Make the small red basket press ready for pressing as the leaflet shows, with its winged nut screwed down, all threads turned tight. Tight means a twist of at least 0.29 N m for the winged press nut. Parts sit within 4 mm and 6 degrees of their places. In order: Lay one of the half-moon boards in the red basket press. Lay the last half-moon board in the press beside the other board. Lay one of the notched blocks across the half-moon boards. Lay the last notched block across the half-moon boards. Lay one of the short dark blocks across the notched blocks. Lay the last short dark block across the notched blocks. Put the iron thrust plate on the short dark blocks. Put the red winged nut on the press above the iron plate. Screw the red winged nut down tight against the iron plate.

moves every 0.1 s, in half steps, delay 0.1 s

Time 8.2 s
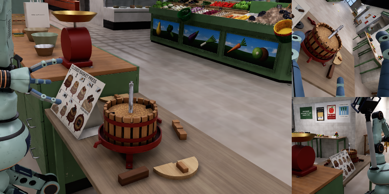C521 R422586490582520553557471423142t500418647i571541647m429541647e375504508

hold
B501503501
B504509503
B507518505
B509524506
B510527507
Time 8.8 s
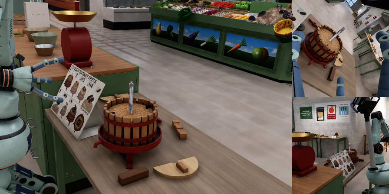C521 R423586496582520554558471424142t500418647i571541647m429541647e375504513

B510525507
B508520505
B504511503
hold
hold
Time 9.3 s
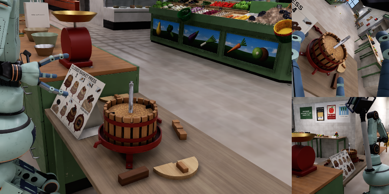C521 R423586509581520556559471425142t500418647i571541647m429541647e375504526

hold
hold
hold
hold
hold
Rt500511500i491495500m509495500
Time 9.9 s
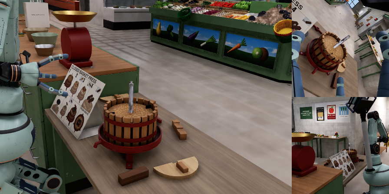C521 R423586508581520556559471425142t500418647i571541647m429541647e375504525

R500500500498500500500t500512500i490494500m510494500
R500500500494498500500t500511500i490495500m510495500
R500498500490498497500t500507499i491495499m509495499
R500498500482498497500t500506500i491495500m509495500
R500498500474496494500t500505500i491494500m509494500
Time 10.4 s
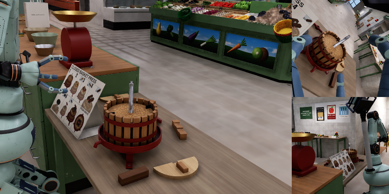C521 R423586508580523555560464428114t500434647i556532647m444532647e375503528

R502498502466492493500t500506500i490494500m510494500
R504496500461490491500t500507500i490494500m510494500
R510496499455486491500t500508500i490494500m510494500
R516496495447482490500t500508500i490494500m510494500
R526494496443478488500t500508500i490494500m510494500
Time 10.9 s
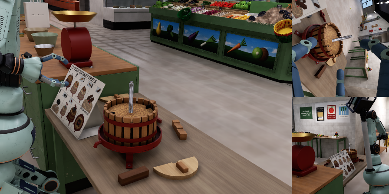C521 R425586508577536552562438452089t500443647i543525647m457525647e373502536

R536494497443476488500t500508500i490494500m510494500
R550494502443474488500t500508500i489494500m511494500
R561496511443472490500t500511500i495497500m505497500
R572498524443468490500t500512500i495497500m505497500
R577500538445466490500t500512500
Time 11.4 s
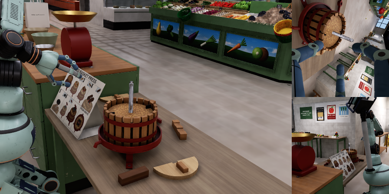C521 R438585508569556546559420509060t500456647i530517647m470517647e371502547

R580504554447464490500t500502500i495497499m505497499
R579508568449462490500t500510497i484491494m516491494
R574514578450460492500t500505499i495497499m505497499
R568518585452458492500t500513496i488493495m512493495
R557524593454456493500t500500502i508505503m492505503
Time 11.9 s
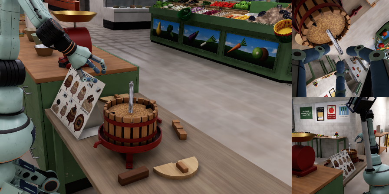C521 R459588525558572538537435566035t500469645i520511644m480511644e365502552

R547530596456456495500
R539536599458454495500t500495502
R530540601458450497500
R526544604460448499500
R524548604462448499500
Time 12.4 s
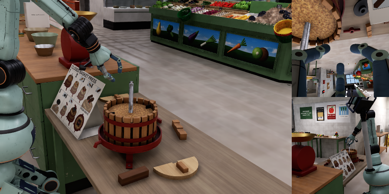C521 R471597552546584530497468595047t500468646i527516647m473516647e366502547

R522550604464446499500
R518550602466446499500
R514552605468444502500
R510552607472444504500
R504552609474442504500
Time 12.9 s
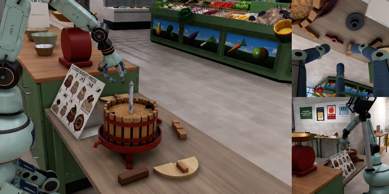C521 R476613584531593520443501582047t500468646i527516647m473516647e386506551

R496552610476442502500
R489554614478440504500
R485552613482440505500
R481552615484440505500
R475552614483440507500
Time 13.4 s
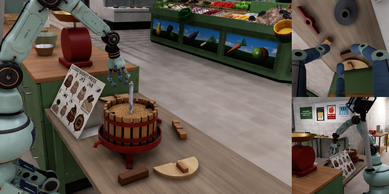C521 R473626612519597514410511542047t500468646i527516647m473516647e399514563

R473554618485440507500
R473552618489440507500
R475550618491442507500
R477548617493446508500
R482546611495452508500
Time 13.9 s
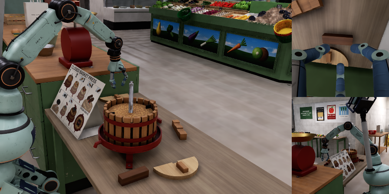C521 R465641648504600507402506481047t500468646i527516647m473516647e411535588

R486542603498458506500
R489536591498466506500
R492530574500476504500
R496526556502484502500
R497522540502490502500
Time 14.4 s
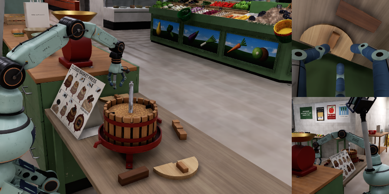C521 R462651669498600504411500454047t500468646i527516647m473516647e413554602

R498518526502494500500
R501512512
R502506504500500500500
R500504500
R500504500
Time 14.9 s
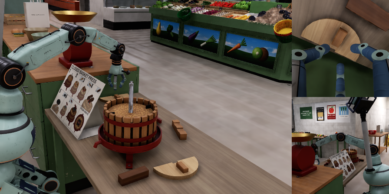C521 R462654674497600504413500451047t500468646i527516647m473516647e414562606

hold
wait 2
R500502500
R502504500
R502516500500498500500
R504530500
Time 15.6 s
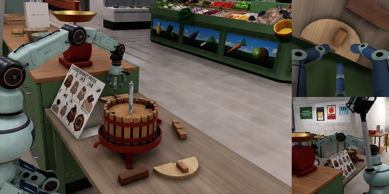C521 R462655674497600504413500451047t500468646i527516647m473516647e414562606

R504544500
R502552500i499500500m501500500
R500552500t500506498i492495497m508495497
R500544500t500504500i496497500m504497500
R500530500i496498500m504498500
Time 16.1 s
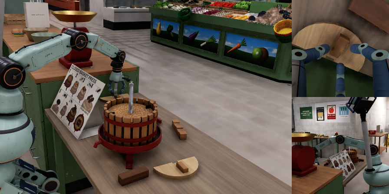C521 R462667674497600504413500450045t500469646i526515646m474515646e415569608

R500514500t500502501i498499501m502499501
Rt500503501i497498501m503498501
Rt500504500i496497500m504498500
Rt500505500i496497500m500499500
Rt500501500i495497500m499500500
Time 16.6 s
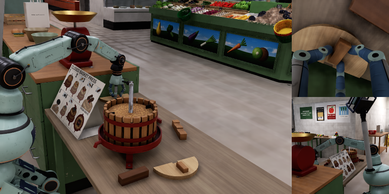C521 R462671674497600504413500450032t500475647i520512647m479512647e416572608

Ri498498500
Rt500509496i489493494m513492494
Rt500519491i479487487m523486487
Rt500526487i473483480m529483481
Ri481484485m519484486
Rt500527487i489484491m510485492
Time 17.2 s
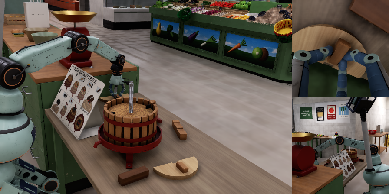C521 R462671674497600504413500450016t500476646i506510641m494510641e416572608

Rt500525488i491483491m508484493
Ri492482491m507483493
hold
Rt500525487i492481491m507482492
hold
Ri493481491m505482492
R500496500i494480491m504482492
R500490500
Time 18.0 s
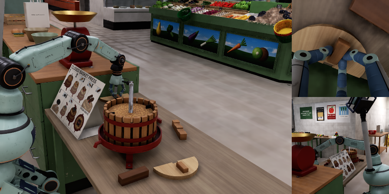C521 R462671674498600505413500450015t500475646i506509642m493509642e416572608

R500484500t500527486i496480492m503482493
R498472498500504498500
R500460494502510496500i497480492m502482494
R503444486502520494500i498480492m501482494
R504434474503532492500i499480493m500481495
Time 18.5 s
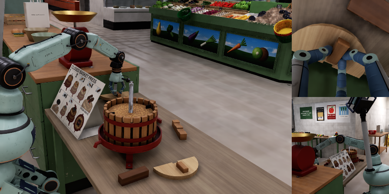C521 R462665674499600505412502453015t500474647i506508642m493508642e415566607

R507422460507548488500
R510412447511564487500
R511404433515580487500
R514400425519592489500t500529485
R514398419525598490500
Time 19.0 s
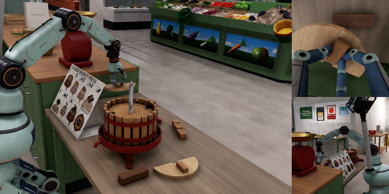C521 R465641660516598512402514513015t500474647i507508642m493508643e407534590

R516400417529600492500
R516400415535604495500
R516402415538602497500
R517400413542600501500
R519400413544598505500
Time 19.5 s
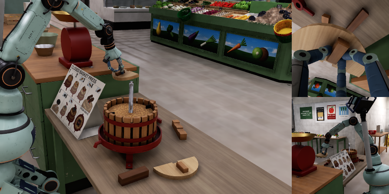C521 R470615639534592518448503585015t500474647i507508642m493508643e396516572

R519404413543596511500
R521406411545598515500
R521412409545598517500t500530484i499481494m499481495
R521422407545596521500
R521434405545596521500
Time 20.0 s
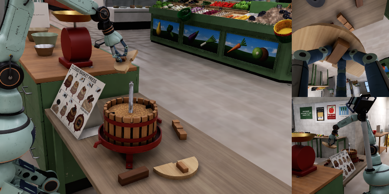C521 R476589615543588520537463585015t500474647i507508642m493508643e382505554

R523446403545596521500
R523458403545596521500
R523472405545594521500
R523484405544594523500
R523490403542592523500
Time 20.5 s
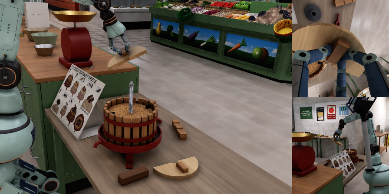C521 R482576588542588520590457501015t500474647i507508643m492508643e374503547

R524494398540596527500
R524498398536596531500
R528498394531596534500
R528500392527596536500
R528500390523600538500
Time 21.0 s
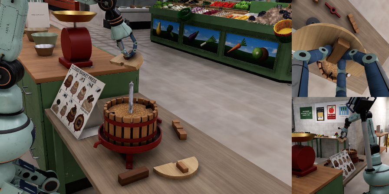C521 R488575559535592518556495418015t500474647i507508643m492508643e380504546

R528498390519602538500
R528498394515600535500
R528502400510598533500
R524510416504590532500
R519526429502582530500
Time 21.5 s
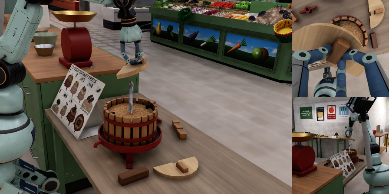C521 R496575527513599510455515412015t500474647i507508643m492508643e404514538

R516558447498568524500
R511586465494552520500
R505604482495534514500
R503614492497522508500
R502606498498510504500
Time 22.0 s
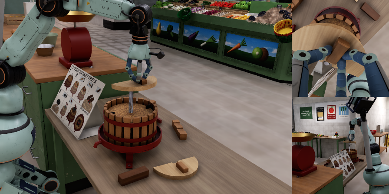C521 R499593516499600505417502444015t500474647i507508643m492508643e415522534

R500590500
R500560500
R500532500500500498500
R498512502
hold
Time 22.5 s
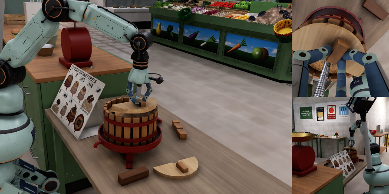C521 R499614516497600504415500448015t500474647i507508643m492508643e419526533

hold
hold
R500500500
R498500502502500502500
R494504506504498504500
R493506508504498502500
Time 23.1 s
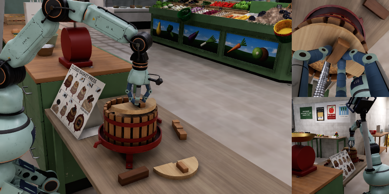C521 R498615516496600506415500447015t500474647i507508643m492508643e420526533

R494510506504498502500
R496514504
R498520500
R500522500
R500524500
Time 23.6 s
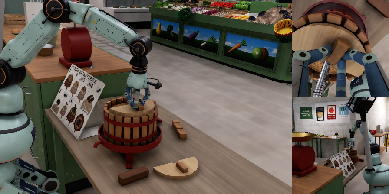C521 R497620517495600507415500447015t500474647i507508643m492508643e421527533

R500524500
R500518500
R500512500
hold
hold
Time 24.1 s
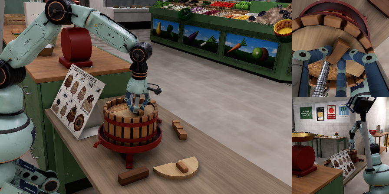C521 R497624517495600507415500447015t500474647i507508643m492508643e422528533

R500500500t500523489i498488496m502488496
Rt500508497i499496499m501496499
Rt500499500i501500500m499500500
Rt500497500i503501500m497501500
Rt500495500i505502500m495502500
Rt500492499i518507502m483507502
Ri519507503m482507503
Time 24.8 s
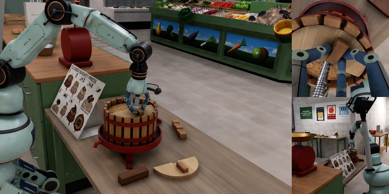C521 R497624517495600507415500447023t500469647i510510643m489510643e422528533

Rt500499500i514505503m486505503
Rt500504501
Rt500505500
Rt500503500i502500501
hold
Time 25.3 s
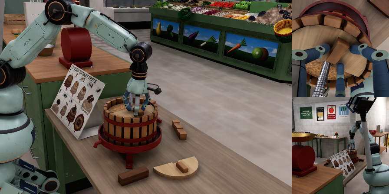C521 R497624517495600507415500447045t500469647i526515646m473515646e422528533

Ri502500501
Ri502500501
R500492500
R500480500i503500501
R500450500i501500500
R500420500
R500400500i499500499
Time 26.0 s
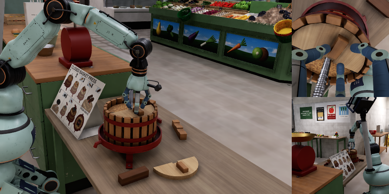C521 R497619517495600507415500447046t500469647i528515647m473515646e420526533

R500392500
R500396500
R498410500
R498438500
R500468500
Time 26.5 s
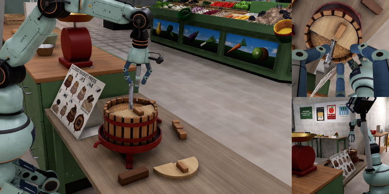C521 R497591517495600507415500447046t500469647i527515646m473515646e415522533

R502488500
hold
hold
hold
B499498500
B498494500
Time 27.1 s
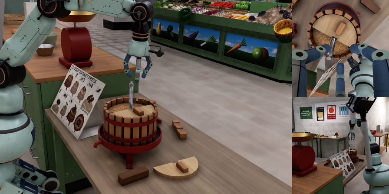C521 R497587517495600507415500447046t500469647i527515646m473515646e415522533

B496489501
B495483501
B493478501
B491473501
B489470502
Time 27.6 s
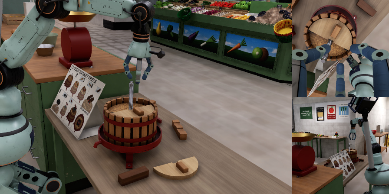C521 R498587511495600507415500447046t500469647i527515646m473515646e416522526

B489467502
B488465502
B488465502
B488465502
B489467502
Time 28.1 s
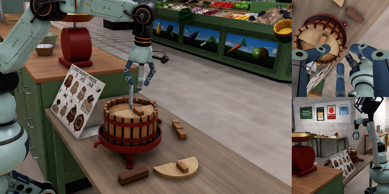C521 R500587490495600507416500446046t500469647i527515646m473515646e418522503

B490469502
B491473501
B492477501
B494481501
B496487501
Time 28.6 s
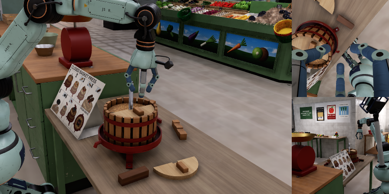C521 R501587476495600507416500445046t500469647i527515646m473515646e419522490

B498493501
B501497500
B505495500
B512488501
B518481502
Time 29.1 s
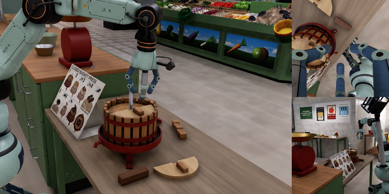C521 R503587472495600507416500445046t500469647i527515646m473515646e423522486

B524475502
B528471502
B531467502
B532466502
B532467503
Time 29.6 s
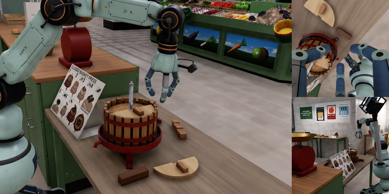C521 R521587466495600507417500445046t500469647i527515646m473515646e439522480

B530468503
B526472502
B523476501
B517482501
B511489501
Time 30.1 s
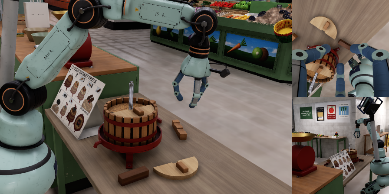C521 R544587458495600507417500444046t500469647i527515646m473515646e463522471

B505496501
hold
hold
hold
hold
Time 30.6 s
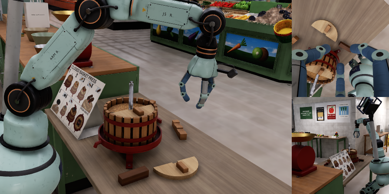C521 R546587458495600507417500444046t500469647i527515646m473515646e464522471

hold
hold
R497504510
R496512524
R493530540
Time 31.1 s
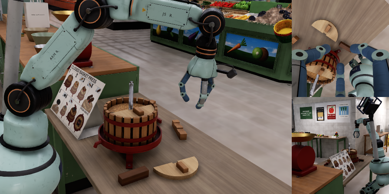C521 R546588459495600507417500444046t500469647i527515646m473515646e464522471

R494552548500502500500t500499500i501501500m499501500
R496580548498506500500
R497602544498508498500
R497618540498508498500
R499626538498510498500
